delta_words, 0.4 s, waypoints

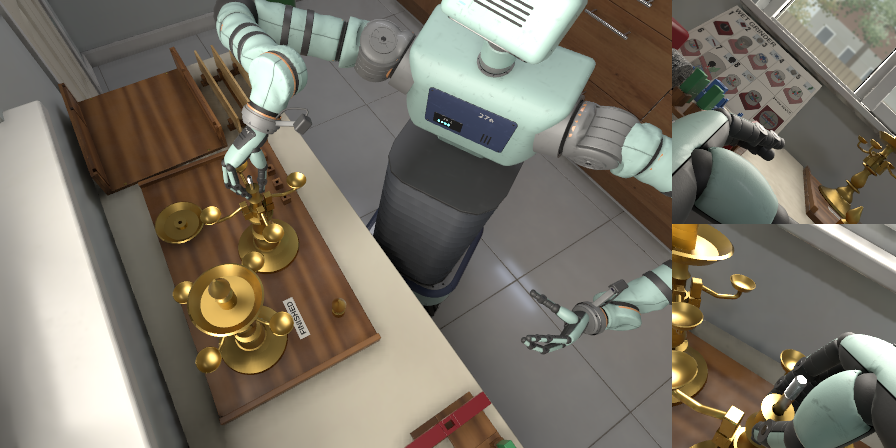R -136 588 398, 14 94 -30, -88 -2 -47, 12, tips 13 26 105, 17 50 105, 3 50 105. L 396 740 216, -92 -9 37, 37 9 93, 81, tips 13 10 103, 18 -89 104, 3 -89 105. Camera 829, 2 87 49, 100 -2 0

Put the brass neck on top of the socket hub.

R right 0 open 3t500496501i501510502m500509502 L right 0
